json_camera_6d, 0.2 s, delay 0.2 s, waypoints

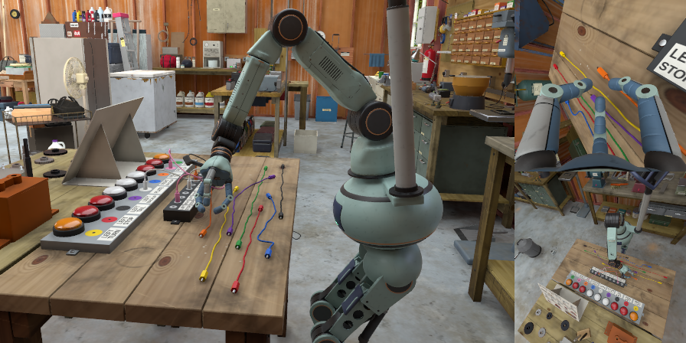R -129 92 1160, -15 82 -56, 13 57 81, 28, tips 0 -22 146, 19 12 146, -19 11 147. Base. Camera 464, 1 -96 -27
{"arm": {"position": [-0.129, 0.092, 1.160], "rotation": [-0.980, -0.051, 0.191, 0.128, 0.575, 0.808], "gripper": 0.028, "thumb": [0.000, -0.022, 0.146], "index": [0.019, 0.012, 0.146], "middle": [-0.019, 0.011, 0.147]}, "base": [0.000, 0.000, 0.000]}

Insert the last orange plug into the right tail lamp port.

{"arm": {"position": [-0.136, 0.125, 1.132], "rotation": [-0.980, -0.052, 0.191, 0.127, 0.574, 0.809], "gripper": 0.028, "thumb": [0.000, -0.022, 0.146], "index": [0.019, 0.012, 0.146], "middle": [-0.019, 0.011, 0.147]}, "base": [0.000, 0.000, 0.000]}
